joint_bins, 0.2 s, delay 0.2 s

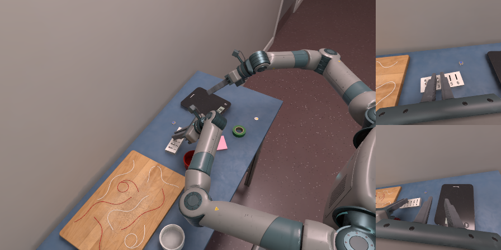R joints 75 58 -67 110 -116 60 64, 727 -276 152, 66 30 -69, -2 -91 -41, 38. L joints 75 10 -80 90 -149 88 79, 774 -27 57, 70 4 -72, 6 -100 0, 13. Torso joints 667. Base. Camera 308 614 1049, 35 -55 -76, -86 -51 -2

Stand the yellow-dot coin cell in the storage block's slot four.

128 128 128 128 128 128 128 76 129 126 127 144 130 126 122 26 128 128 128 128
